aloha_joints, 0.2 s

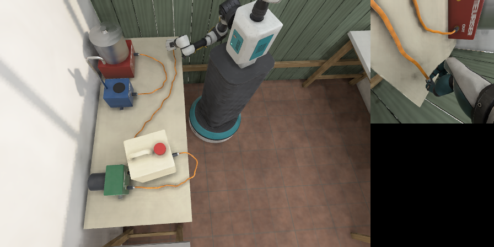R joints -19 23 121 -23 -90 10, 260 -443 877, -39 -57 -72, 91 -35 -21, 7, tips 16 31 124, 15 62 126, 7 45 64, -10 41 57, -22 41 52. Torso joints 396. Base. Camera 685 547 2021, -18 -31 -93, -89 46 2
[-0.334, 0.395, 2.105, -0.407, -1.576, 0.177, 0.08, 0.016, 0.031, 0.124, 0.015, 0.062, 0.126, 0.007, 0.045, 0.064, -0.010, 0.041, 0.057, -0.022, 0.041, 0.052, 0.396, 0.000, 0.000, 0.000]

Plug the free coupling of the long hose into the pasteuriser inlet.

[-0.232, 0.365, 2.067, -0.378, -1.503, 0.001, 0.00, 0.016, 0.039, 0.122, 0.016, 0.054, 0.124, 0.007, 0.045, 0.064, -0.010, 0.043, 0.056, -0.021, 0.041, 0.052, 0.396, 0.000, 0.000, 0.000]
